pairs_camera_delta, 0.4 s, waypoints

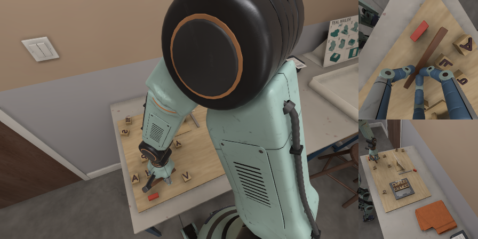R -64 223 652, 0 62 79, -57 -65 50, 8, tips 0 -16 146, 8 7 143, -7 7 144. Base. Camera 711, 0 -62 -79

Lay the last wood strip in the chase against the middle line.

position x=+81 y=-69 z=+31 rotation rx=+0.6 ry=-10.2 rz=-13.3 grip=-8 thumb thumb_x=+0 thumb_y=+9 thumb_z=-4 index index_x=-4 index_y=-6 index_z=-3 middle middle_x=+5 middle_y=-7 middle_z=-4 | base forward=+0 left=+0 turn_left=+0.0
